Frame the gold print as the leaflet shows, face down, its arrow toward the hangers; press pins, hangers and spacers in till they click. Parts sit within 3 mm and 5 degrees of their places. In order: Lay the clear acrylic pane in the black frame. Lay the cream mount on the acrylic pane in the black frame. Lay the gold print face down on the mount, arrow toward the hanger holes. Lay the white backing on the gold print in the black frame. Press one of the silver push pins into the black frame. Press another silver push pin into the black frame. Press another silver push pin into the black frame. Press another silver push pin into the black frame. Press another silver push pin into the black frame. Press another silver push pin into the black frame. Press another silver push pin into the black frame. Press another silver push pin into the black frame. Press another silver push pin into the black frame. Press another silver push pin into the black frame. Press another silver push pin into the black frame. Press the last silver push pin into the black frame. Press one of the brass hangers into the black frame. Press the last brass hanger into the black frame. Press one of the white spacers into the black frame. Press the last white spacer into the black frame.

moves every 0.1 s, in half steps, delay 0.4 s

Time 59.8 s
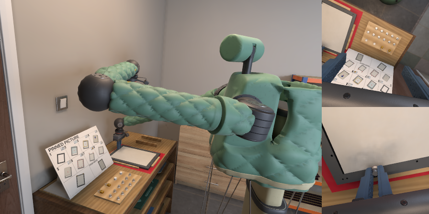C514 R424690631499600500466500406010e545603656 L459573529500600500486500401110e454529404

hold
hold
R502492499
R502482499
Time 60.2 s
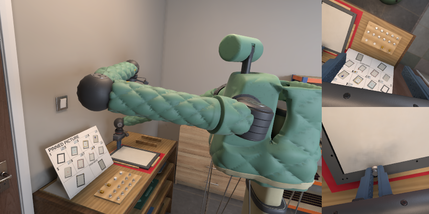C514 R424690631500600500466500406010e545602656 L459573530500600500486500401110e454528404

R502466495
R510452477
R521448453
R535466419
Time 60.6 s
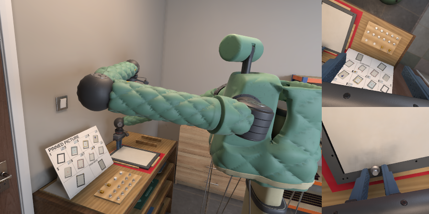C514 R424689631500600500466500406025e545601656 L459572529500600500486500401110e454528404

R544490389
R548504376e487522484
R549504373e482520482
R552504374
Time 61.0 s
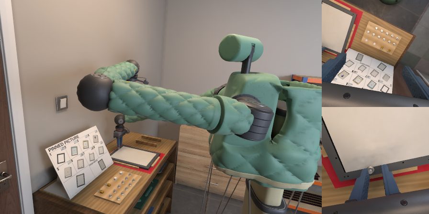C514 R427680624500600500466500406025e547599658 L459573530500600500486500401110e454528404

R552504374
R552504374
R552502374500500500503
R552504374e466536461
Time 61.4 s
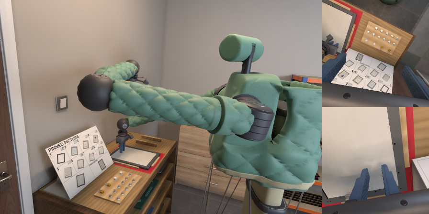C514 R438680597500600500466500406025e547601657 L459573529500600500486500401110e454528404

R550504375e462536457
R544502385e464536456
R540502403499500498500e467534458
R528500432
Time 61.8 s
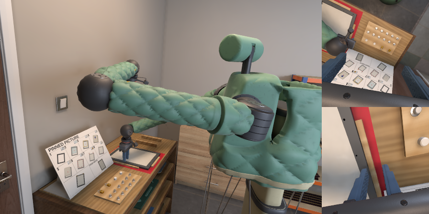C514 R449682570499600500466500406028e545608653 L459573530500600500486500401110e454528404

R519500459
R510498481
R506498490
hold
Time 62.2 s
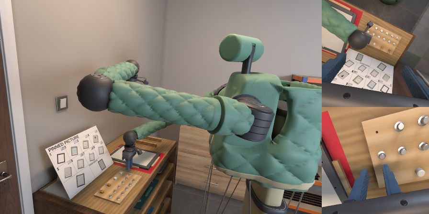C514 R458683547500600500466500406028e538615645 L459573529500600500486500401110e454528404

hold
hold
hold
hold
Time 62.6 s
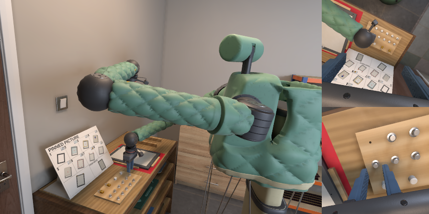C514 R460683543500600500466500406028e537617642 L459573530500600500486500401110e454528404

hold
R502498499
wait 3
R503506496
R503514496
R501522497
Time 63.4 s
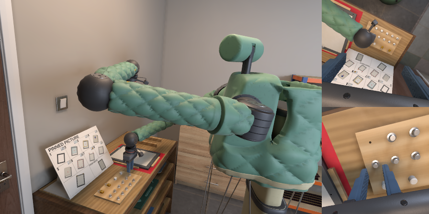C514 R460683543500600500466500406028e537618642 L459573530500600500486500401110e454528404

R502526499501500502500
R502524499
R501516497501500502472
R501506497
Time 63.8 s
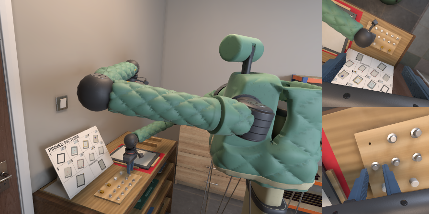C514 R460686543500600500466500406028e537618642 L459573530500600500486500401110e454528404

hold
hold
hold
hold
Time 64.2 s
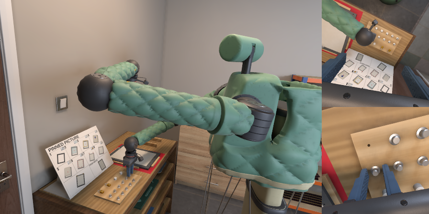C514 R460691543499600500466500406028e538620641 L459573530500600500486500401110e454528404

hold
hold
R502496499
R502484499
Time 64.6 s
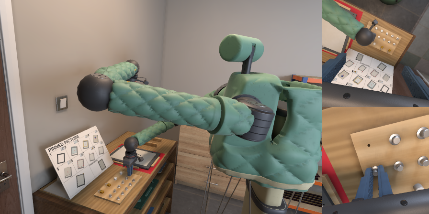C514 R460691543499600500466500406010e538621641 L459573530500600500486500401110e454528404

R502468499
R499450512
R496440531e497466520
R488460569e513460534
R482486604e531462542
R480498618
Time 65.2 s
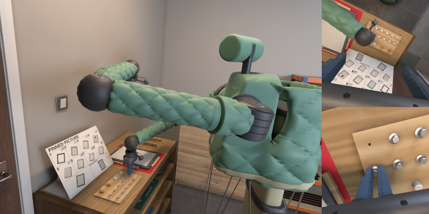C514 R460688543499600500466500406010e538620641 L459573530500600500486500401110e454528404

R479498624
R479500626
R479500624
R478498622e524470524
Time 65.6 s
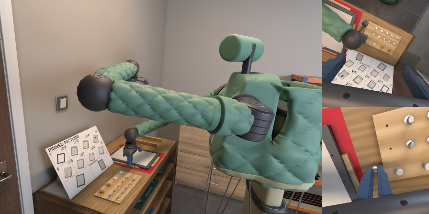C514 R457680558499600500466500406010e543611650 L459573529500600500486500401110e454528404

R479498621e519474519
R478498622500500500500e517478516
R480500623e514482513
R479498626e507484510
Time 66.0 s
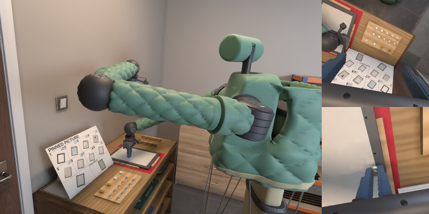C514 R451681586499600500466500406010e553604659 L459573530500600500486500401110e454528404

R479498621
R482498609
R487498592
R490498564
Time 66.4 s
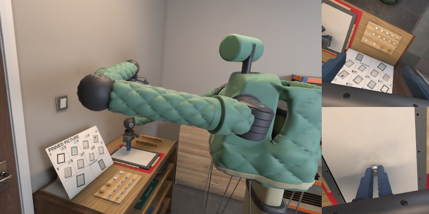C514 R446681613500600500467500406010e559597664 L459573530500600500486500401110e454528404

R494496532
R498496514
R500496504
R502496499
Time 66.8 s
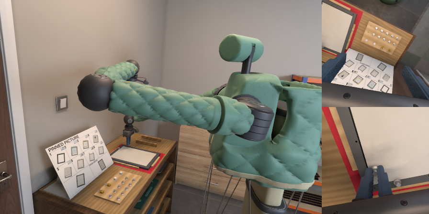C514 R442682638500600499466499406010e562594667 L459573530500600500486500401110e454528404

hold
hold
R501496497
R501498497
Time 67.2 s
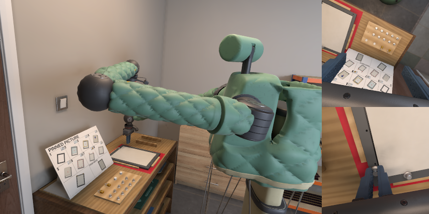C514 R441682644500600500466500406010e562594667 L459573529500600500486500401110e454528403

R501506497
R503514496
R504522498
R502524499
R502522499
R504520498
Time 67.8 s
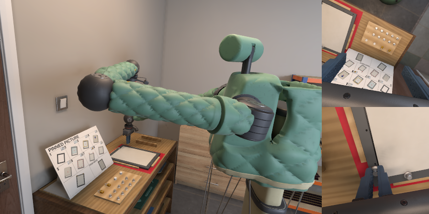C514 R441683644500600500466500406010e562594667 L459573530500600500486500401110e454528404

R505522497
R505524497
R505520497
R505518497
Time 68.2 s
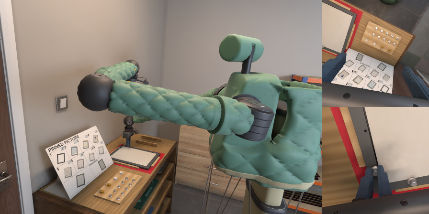C514 R441688644500600500466500406010e561596665 L459573530500600500486500401110e454528404

hold
hold
R504508498e482504491
R503498496499500498515
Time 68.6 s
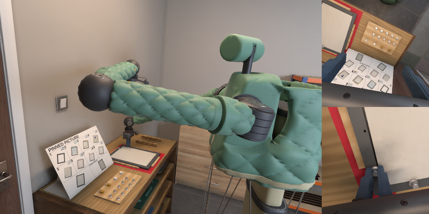C514 R441690644499600500466500406010e561597665 L459572529500600500486500401110e454529404

R503496496
hold
hold
R504490498
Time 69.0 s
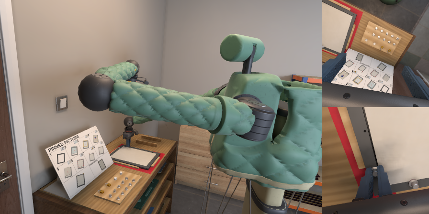C514 R441690644499600500466500406010e561597665 L459573530500600500486500401110e454529404

R504478498
R502466495
R503452480
R510446459
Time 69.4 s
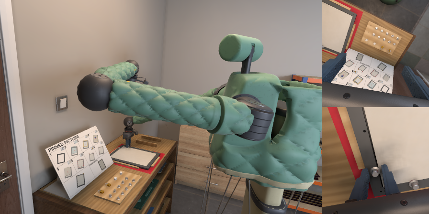C514 R441690644500600499466500406025e561596665 L459573530500600500486500401110e454528404

R518464421
R526490390
R529500374e476524483
R530502372e470524482
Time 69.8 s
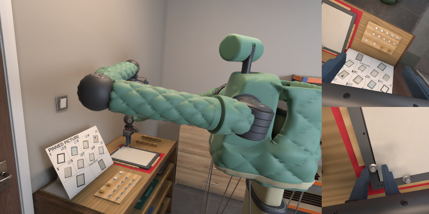C514 R442682641500600500466500406025e562594666 L459573530500600500486500401110e454528403

R529502373
R529502374
R530502372
R531502373
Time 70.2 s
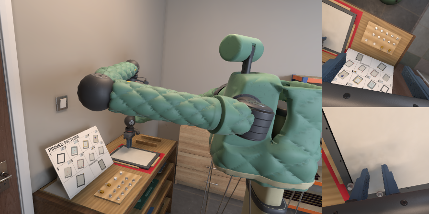C514 R447680617500600500466500406025e562595666 L459573529500600500486500401110e454528403

R529502374e454536463
R529502374500500500503
R529500373
R531502373
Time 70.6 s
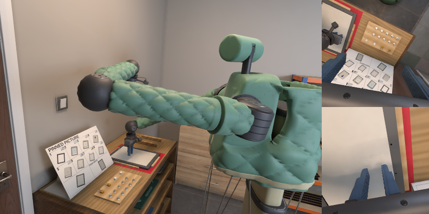C514 R453681589500600500466500406025e556601662 L459573530500600500486500401110e454528404

R531504373e445544443
R530502376
R524500386
R524502399
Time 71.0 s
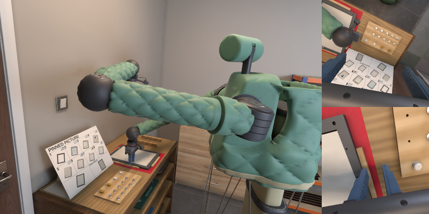C514 R460682562500600500466500406028e548610653 L459573529500600500486500401110e454528404

R517500433
R511498460
R506498481
R504498491
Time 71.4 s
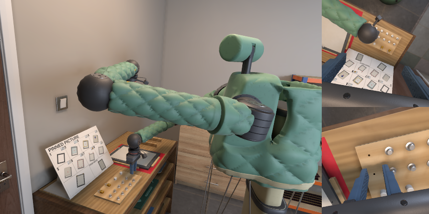C514 R466683536500600500466500406028e537619641 L459573529500600500486500401110e454528404

hold
hold
R501504497
R501512497
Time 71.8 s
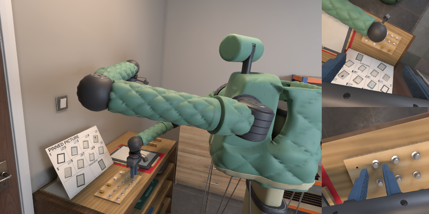C514 R468683528500600500466500406028e534623635 L459573530500600500486500401110e454528405

R501522497e494504492
R502528499502500499500
R502524499
R502516499500500500472
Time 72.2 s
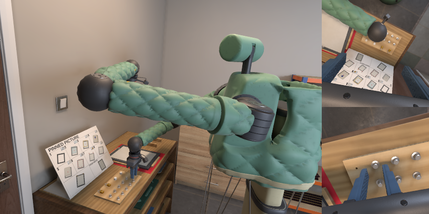C514 R468684528500600500466500406028e534624635 L459573529500600500486500401110e454528404

R502506499
hold
hold
R501494497
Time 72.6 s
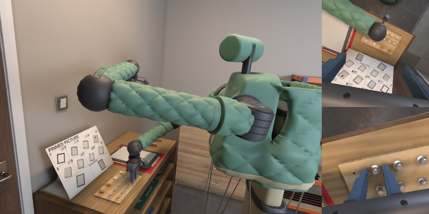C514 R468690528500600500466501406028e534625634 L459573530500600500486500401110e454528404

R501482497
R501466502
R500448518
R499442541
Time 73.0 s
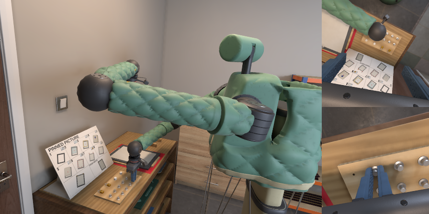C514 R468691528500600500466500406010e534625634 L459573530500600500486500401110e454528404

R496462579
R492486615e548454563
R492500628e554450565
R490500633
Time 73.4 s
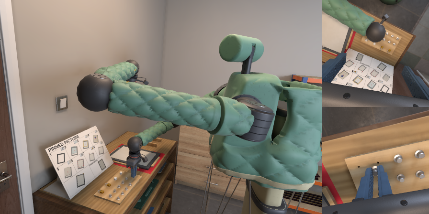C514 R467683531500600500466500406010e534623636 L459573529500600500486500401110e454528404

R492500628
R492498628
R490500633
R490500629e543458536
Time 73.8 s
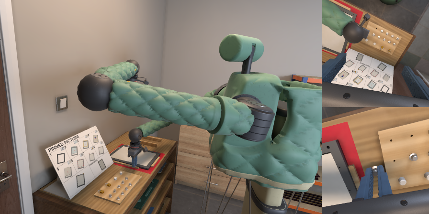C514 R465680557500600500466500406010e545612650 L459573530500600500486500401110e454528404

R491500631
R491498631
R491498631
R491498631
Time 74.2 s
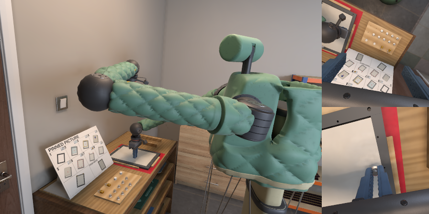C514 R462681586500600500466500406010e559603662 L459573529500600500486500401110e454528404

R493498616e517478511
R493498600
R495498573
R498498539
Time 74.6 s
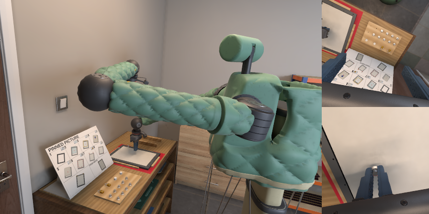C514 R460681616500600500466500406010e569594669 L459573530500600500486500401110e454529404

R499496516
R501496506
hold
hold
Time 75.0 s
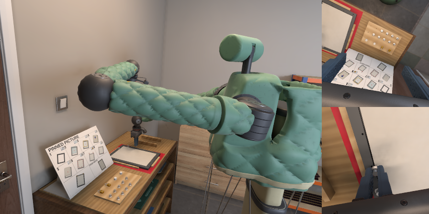C514 R458682636500600500466500406010e574589672 L459573530500600500486500401110e454528403

hold
R502506499
R502516499
R503522496
R503524496
